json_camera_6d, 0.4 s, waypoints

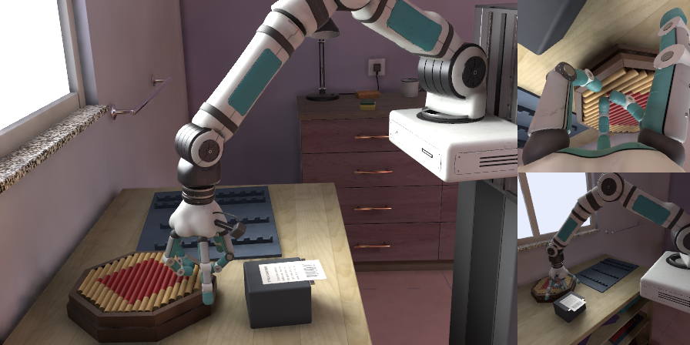R -116 190 1135, -5 95 32, -100 -6 3, 20, tips 0 -18 132, 102 -33 138, 10 14 132, -10 15 132, -102 -33 137. Base. Camera 588, -4 -95 -31
{"arm": {"position": [-0.116, 0.190, 1.135], "rotation": [-0.047, 0.315, -0.948, -0.998, -0.059, 0.030], "gripper": 0.020, "thumb": [0.000, -0.018, 0.132], "index": [0.102, -0.033, 0.138], "middle": [0.010, 0.014, 0.132], "ring": [-0.010, 0.015, 0.132], "little": [-0.102, -0.033, 0.137]}, "base": [0.000, 0.000, 0.000]}

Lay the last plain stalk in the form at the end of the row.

{"arm": {"position": [-0.102, 0.127, 1.160], "rotation": [-0.047, 0.311, -0.949, -0.998, -0.047, 0.034], "gripper": 0.035, "thumb": [0.000, -0.027, 0.132], "index": [0.112, -0.036, 0.129], "middle": [0.016, 0.022, 0.132], "ring": [-0.016, 0.022, 0.132], "little": [-0.113, -0.036, 0.129]}, "base": [0.000, 0.000, 0.000]}
